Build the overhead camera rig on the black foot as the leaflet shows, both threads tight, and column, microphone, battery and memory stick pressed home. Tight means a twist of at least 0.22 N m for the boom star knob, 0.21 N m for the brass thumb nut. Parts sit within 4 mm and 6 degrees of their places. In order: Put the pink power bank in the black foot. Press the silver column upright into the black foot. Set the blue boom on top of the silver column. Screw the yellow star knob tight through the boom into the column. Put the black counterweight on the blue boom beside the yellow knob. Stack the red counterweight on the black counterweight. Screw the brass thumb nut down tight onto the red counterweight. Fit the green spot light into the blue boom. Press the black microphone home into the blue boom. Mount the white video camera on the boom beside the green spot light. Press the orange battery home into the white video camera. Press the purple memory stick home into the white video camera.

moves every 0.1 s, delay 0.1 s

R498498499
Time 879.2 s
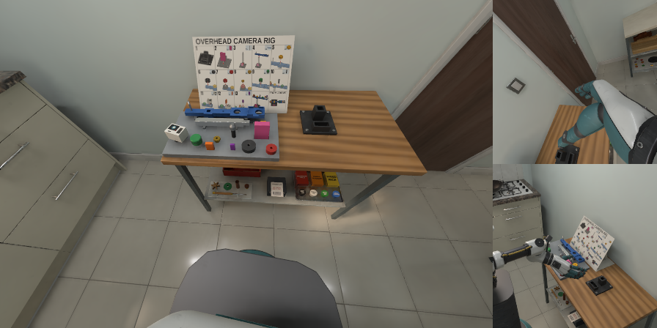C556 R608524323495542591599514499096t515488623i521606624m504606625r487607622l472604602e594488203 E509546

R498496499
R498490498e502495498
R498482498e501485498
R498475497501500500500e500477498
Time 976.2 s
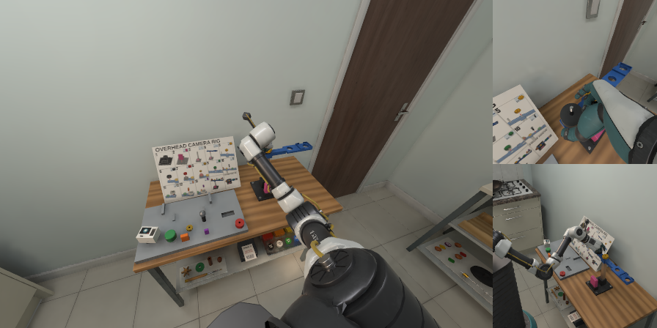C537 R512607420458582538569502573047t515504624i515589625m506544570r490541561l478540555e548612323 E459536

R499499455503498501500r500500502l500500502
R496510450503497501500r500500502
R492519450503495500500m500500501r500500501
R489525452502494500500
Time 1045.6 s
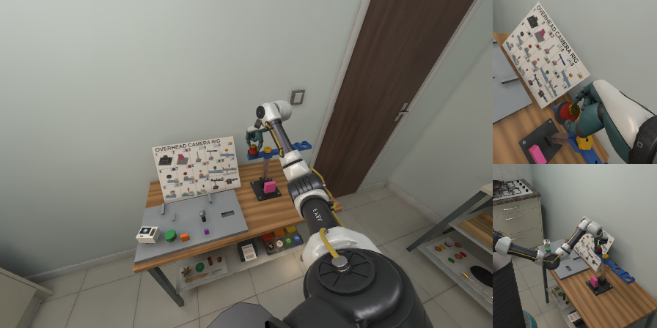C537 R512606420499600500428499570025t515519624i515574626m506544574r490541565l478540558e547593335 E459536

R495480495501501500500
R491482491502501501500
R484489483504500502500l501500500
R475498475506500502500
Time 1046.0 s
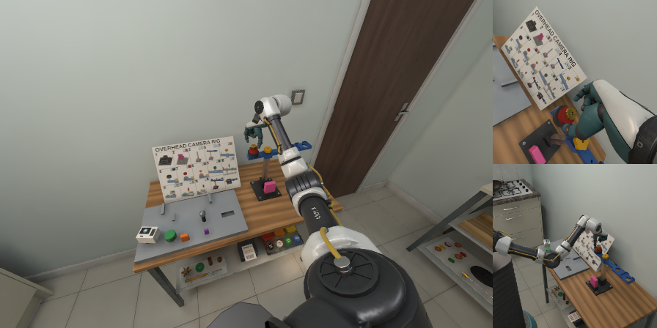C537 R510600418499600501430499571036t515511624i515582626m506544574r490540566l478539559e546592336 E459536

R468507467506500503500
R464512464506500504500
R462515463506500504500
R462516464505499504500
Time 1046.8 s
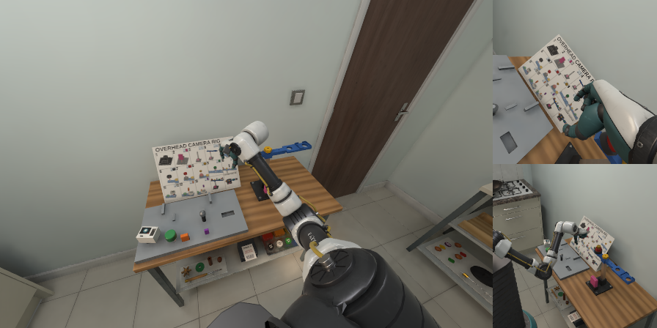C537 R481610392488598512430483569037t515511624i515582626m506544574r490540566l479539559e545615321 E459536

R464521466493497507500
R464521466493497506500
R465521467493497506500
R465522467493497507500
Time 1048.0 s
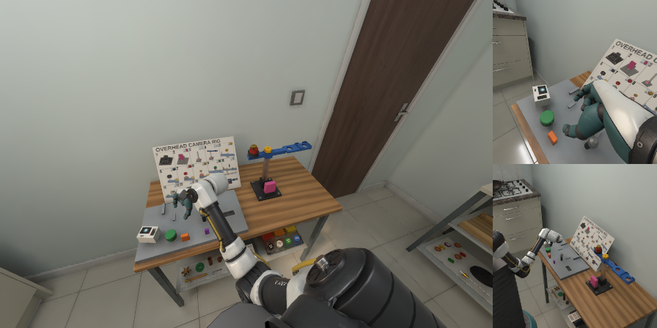C537 R437642351464590474426490567037t515511624i515582626m506544574r490540566l479539559e511635287 E459536

R481522482491499502500
R487519487493500501500
R492517492495500501500
R496514495496500501500
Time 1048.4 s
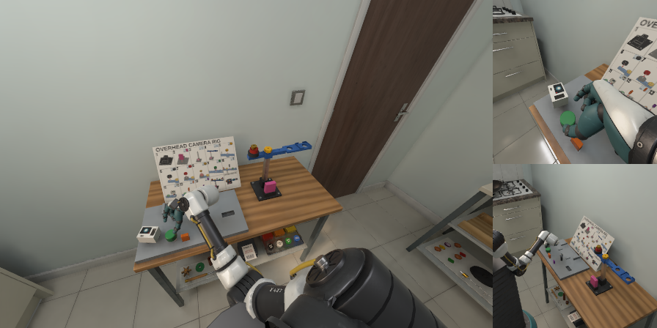C537 R428652343462584460425498567037t515511624i515582626m506544574r490540566l479539559e506635282 E459536

R499509498
hold
R500499499
hold
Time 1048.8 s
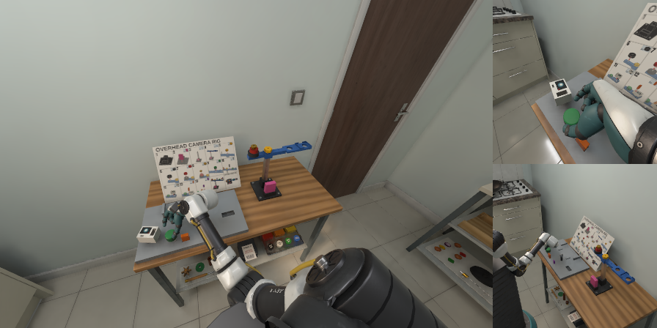C537 R427656342462582457425500567037t515511624i515582626m506544574r490540566l479539559e507635282 E459536

hold
R500504498
R500512497
R500515497
R500512499
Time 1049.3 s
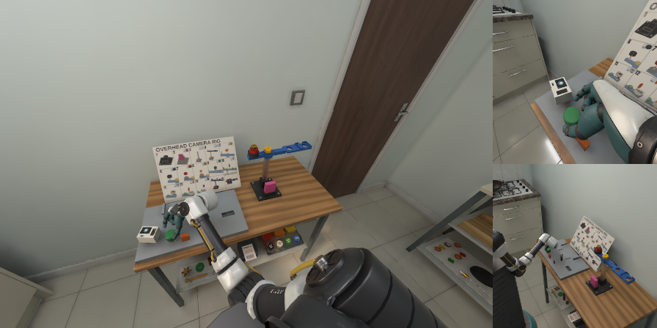C537 R427659342462582457425500567037t515511624i515582626m506544574r490540566l479539559e507635281 E459536

R500511499
R500509499
R500505499
R500501499
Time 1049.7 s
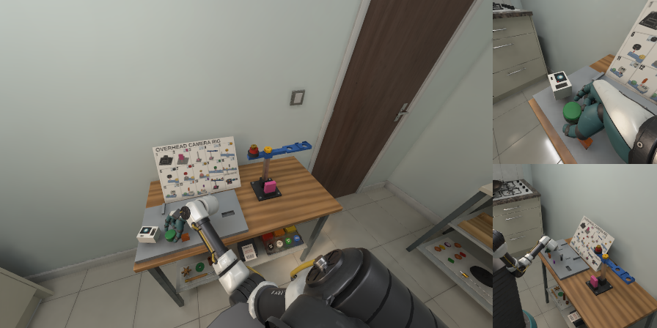C537 R427664341462582457425500567037t515511624i515582626m506544574r490540566l479539559e508636281 E459536

hold
hold
Rt500504500i499497500
Rt500505500i499495500
Rt500505500i500495500
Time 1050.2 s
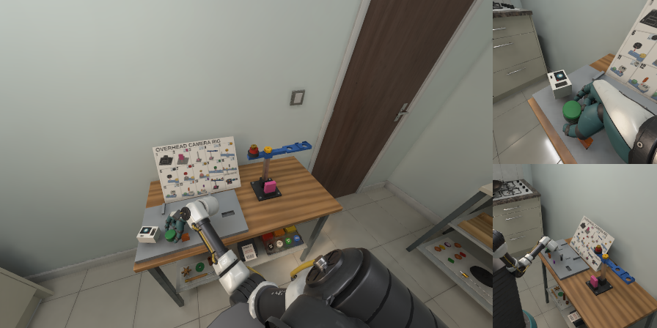C537 R427665342462582457425500567034t515513624i515581626m506544574r490540566l479539559e508636281 E459536

Rt500504500i500495500
Rt500504500i500494500
Rt500504500i500494500
Rt500504500i500494500
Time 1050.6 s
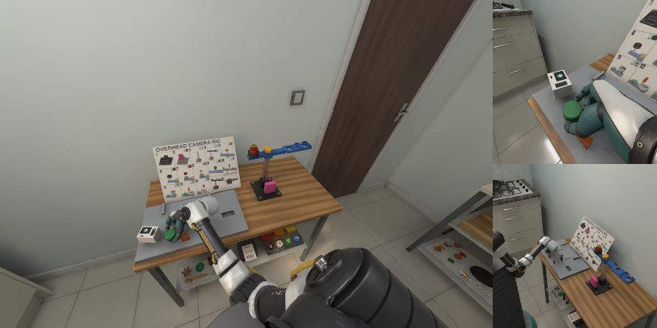C537 R427665342462582457425500567026t515518624i515574626m506544574r490540566l479539559e508636281 E459536

Rt500499500i500498500
Rt501507499i501491498m500500499r500500499
Rt501516497i502483496m500500497r500500497l500500498
Rt502524494i503477493m500500497
R500494499m500500497r500500497l501500497
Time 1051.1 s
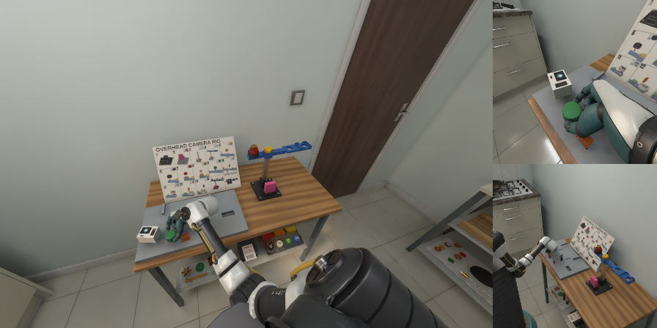C537 R427665341462582457425500567023t515519624i515571625m506544572r490540565l479539559e508636281 E459536

R500488499t502524494i503477493m500500497r500500497
R500481499m500500497r500500497l501501498
R501476499500502499500m500500497r500500497l500500498
R503469502500504500500
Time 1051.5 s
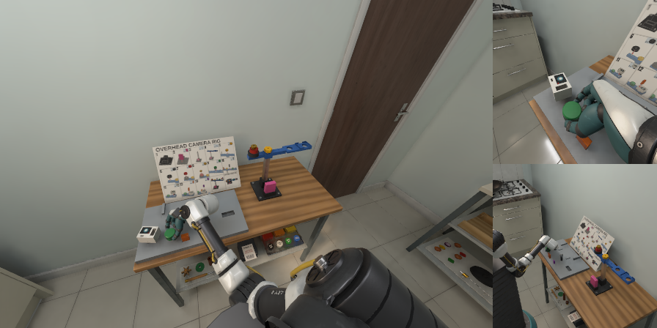C537 R427661341462582457425500567022t515520624i515570625m506544568r490540561l479539556e508636281 E459536

R505462505500505500500m500500497r500501497l500500498
R510456510500506500500
R515452514501507500500
R519453518500508500500m500501498r499501498l500501498
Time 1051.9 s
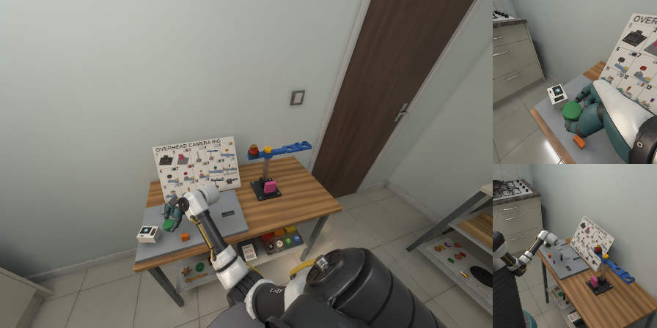C537 R429646344459582460431500572022t515520624i515570625m506544565r491540558l479540553e507635283 E459536

R522453522500508500500
R525456524500508500500
R528459526500508500500r500502499l500501499
R530461527500508500500
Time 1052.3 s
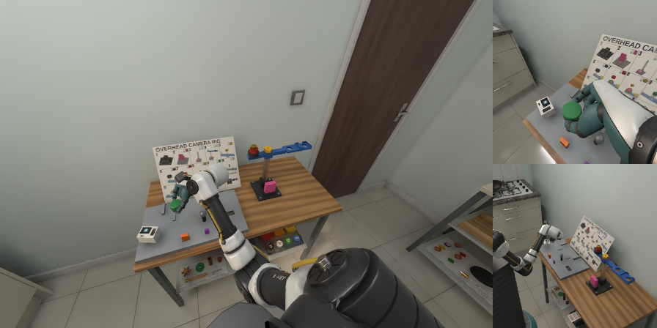C537 R438628354454582466440500580022t515520624i515570625m506545563r490541556l478541551e511632294 E459536

R532464528500508500500
R533467528500508500500
R535468529500508500500
R536469530500508500500
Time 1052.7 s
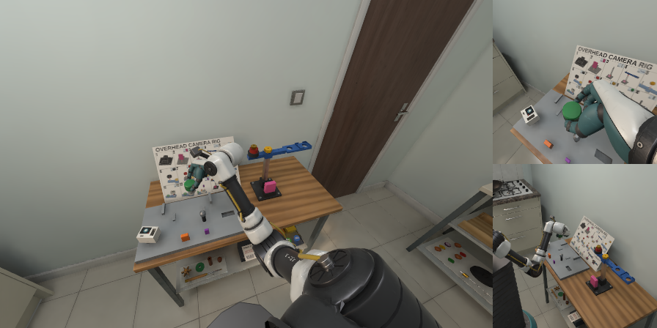C537 R451613366451582471449500586022t515520624i515570625m506545563r490543556l478542551e525626309 E459536

R536473530500508500500
R538475530500508500500
R539476530501508500500
R540477530501508500500
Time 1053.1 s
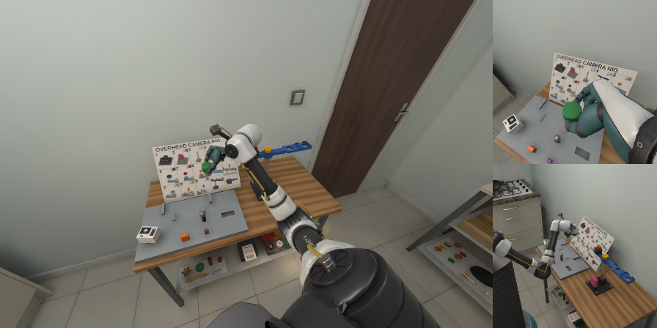C537 R467602380448582477460500592022t515520624i515570625m506545563r490543556l478542551e544615322 E459536

R541479529500508500500
R542481530500508500500
R542483529501508500500
R543485529501508500500
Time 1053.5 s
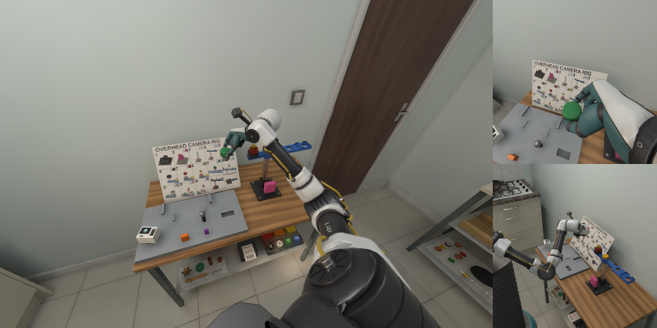C537 R484594393446582483471500596022t515520624i515570625m506545563r490543556l478542551e563600327 E459536

R544486529500508500500
R544488529500508500500
R545490528500508500500
R545492527501509500500
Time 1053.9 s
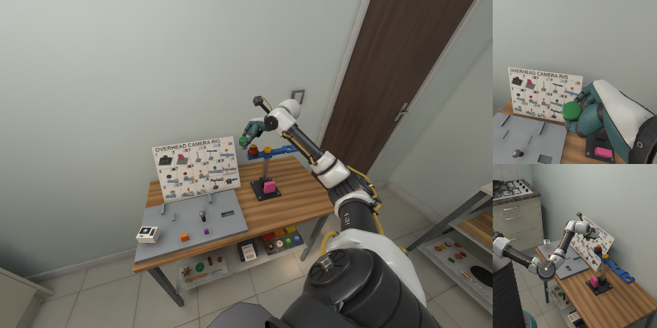C537 R503589407444582490482500598022t515520624i515570625m506545563r490543556l478542551e576585326 E459536

R546494526501509500500
R547497526500508500500
R547499525500508500500
R547501524500508500500
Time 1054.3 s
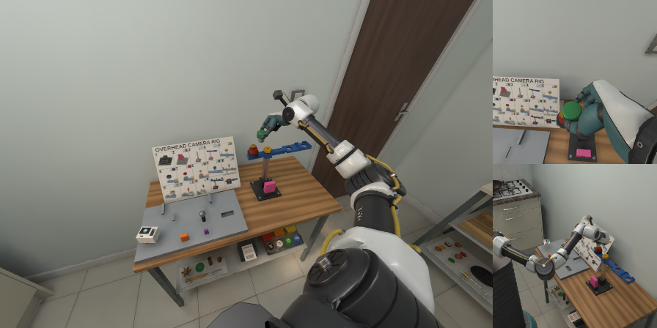C537 R522587419443582497494500600022t515520624i515570625m506545563r490543556l478542551e582576325 E459536

R548504523501508499500
R547509522500508499500
R547513521500509499500
R540517516500508500500
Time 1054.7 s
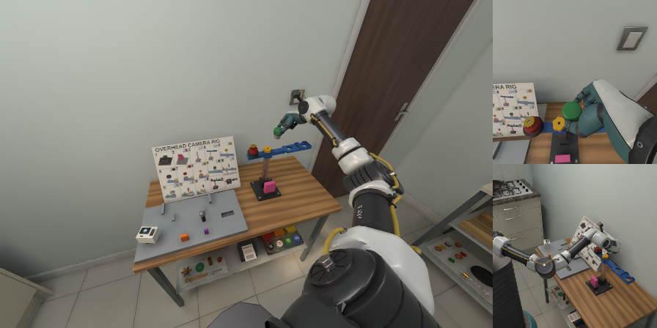C537 R543590430443582504506500600022t515520624i515570625m506545563r490543556l478542551e580576326 E459536

R534520512501507500500
R525521508501505499500
R516520504500504499500
R508517500500503500500
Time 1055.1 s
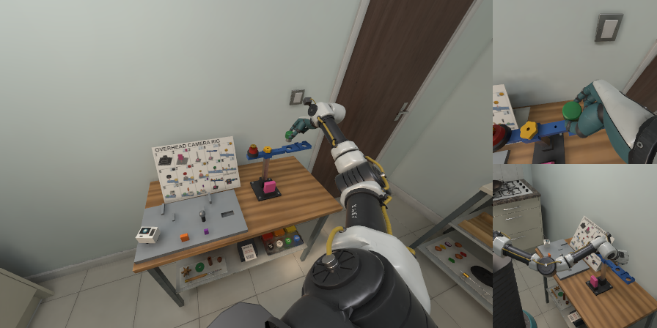C537 R558598437443582509516500599022t515520624i515570625m506545563r490543556l478542551e576578328 E459536

R502516498500502500500
R500508497
R499502497
hold
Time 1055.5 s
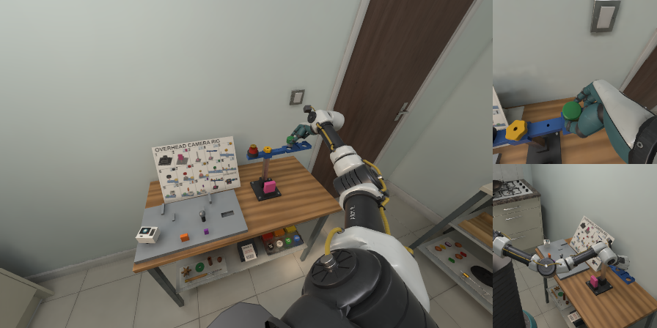C537 R560605438444582511519500598022t515520624i515570625m506545563r490543556l478542551e576580328 E459536

hold
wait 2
R499498496
hold
hold
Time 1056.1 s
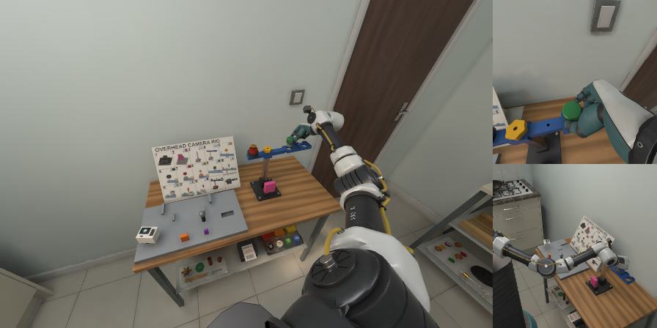C537 R560606438444582511519500598022t515520624i515570625m506545563r490543556l478542551e577580327 E459536

R499497497
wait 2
R500500497
R500502498499500500500
R499504498
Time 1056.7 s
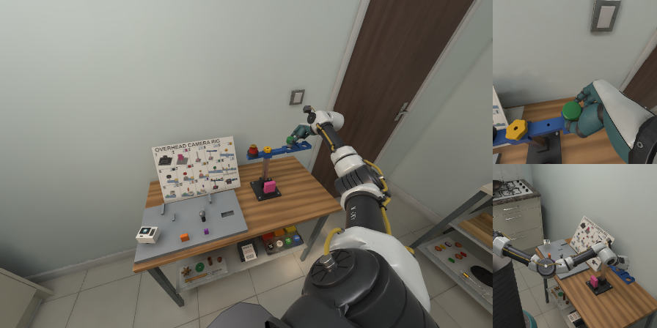C537 R560606438444582511519500598022t515520624i515570625m506545563r490543556l478542551e577580327 E459536

R498504498
R500503497
R500503497
R500503497
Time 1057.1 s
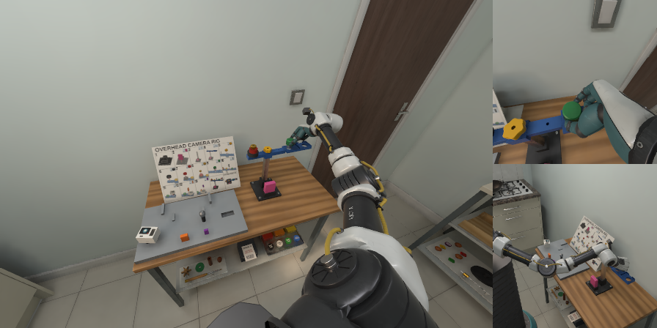C537 R560608438444582510519501598022t515520624i515570625m506545563r490543556l478542551e576581328 E459536

R499503497
R499503497
R499503497
R500503497
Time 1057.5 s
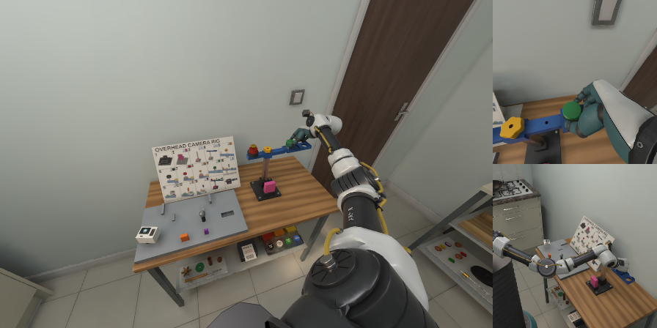C537 R560610438444582510519501598022t515520624i515570625m506545563r490543556l478542551e576581328 E459536

R499503497
R499503497
R499503497
R500502497
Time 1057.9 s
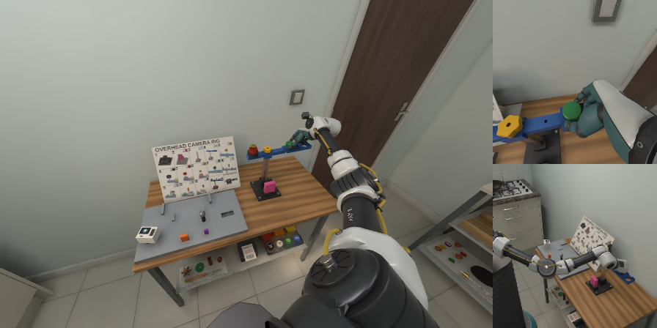C537 R560613438444582510519501598022t515520624i515570625m506545563r490543556l478542551e575582328 E459536

R500503497
R500503497
R499503497
hold
